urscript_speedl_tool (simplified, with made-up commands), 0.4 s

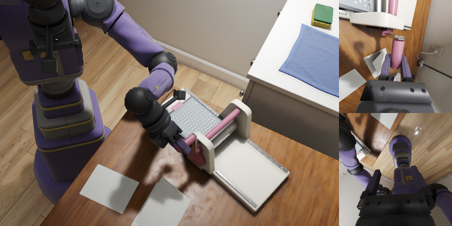R -190 548 504, 0 100 0, -96 0 -29, 68. L 82 777 441, 62 74 -26, 54 -65 -54, 21. Camera 932, 5 82 58, 100 -6 0

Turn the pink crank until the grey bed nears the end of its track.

right: speedl(in_tool([-0.003, 0.002, -0.001, 0.00, 0.00, 0.00]), a=5)
right: rq_move(0)
left: speedl(in_tool([-0.003, -0.154, 0.010, 0.00, 0.00, 0.00]), a=5)
left: rq_move(184)
